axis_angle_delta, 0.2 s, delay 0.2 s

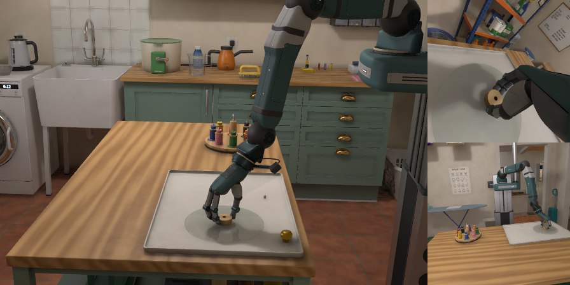R 514 341 887, 1 0 -100, 81 58 1, 33, tips 15 21 124, 24 70 126, 7 70 125. Base. Camera 399 1516 1469, 12 -94 -31, -99 -13 2

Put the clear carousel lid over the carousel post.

position: 0.2 -4.1 5.6; rotation: 0.02 -0.02 -1.00 3.8; gripper: 1.8; thumb: 0.1 1.9 -0.5; index: -0.1 -0.9 -0.3; middle: -0.1 -0.8 -0.3
base: 0.0 0.0 0.0
